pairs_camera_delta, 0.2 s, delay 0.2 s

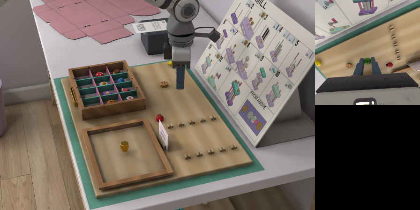R 62 -63 1386, 0 83 56, -1 56 -83, 21. Base. Camera 795, -1 -83 -56

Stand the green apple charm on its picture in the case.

position x=-110 y=-21 z=+33 rotation rx=-0.3 ry=+23.2 rz=+15.9 grip=-5
